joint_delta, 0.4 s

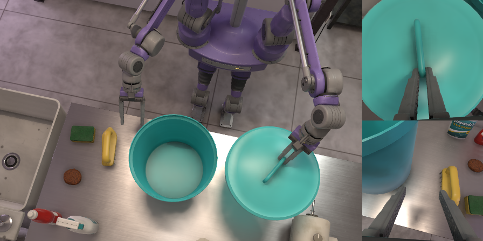R joints 24 -4 108 28 51 134, 476 -310 171, 64 8 -77, 17 -98 5, 63. L joints 15 7 78 22 66 128, 526 240 290, 37 -23 -90, -52 -85 0, 11. Torso joints 299. Camera 841 -41 1461, -30 -7 -95, -22 98 0

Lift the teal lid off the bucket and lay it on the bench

R506691440360623548500 L469486676464466601489
